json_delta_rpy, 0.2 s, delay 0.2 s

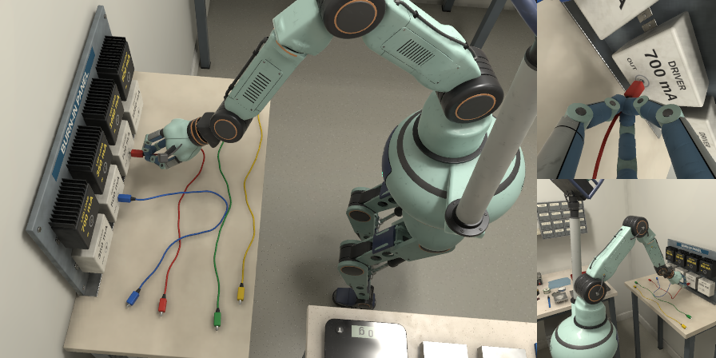R 619 203 87, 76 10 -64, 43 -82 38, 0, tips 0 -8 147, 2 0 143, -6 4 148. Base. Camera 235 813 1147, 9 -50 -86, -97 -23 4

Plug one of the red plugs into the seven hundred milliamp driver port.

{"arm": {"position": {"x": 1.3, "y": -0.1, "z": -0.2}, "rotation": {"roll": 0.4, "pitch": -4.3, "yaw": 0.3}, "grip": 0.40, "thumb": {"thumb_x": 0.0, "thumb_y": 0.7, "thumb_z": -1.1}, "index": {"index_x": -1.0, "index_y": -0.9, "index_z": -2.1}, "middle": {"middle_x": 0.8, "middle_y": -0.5, "middle_z": -2.2}}}
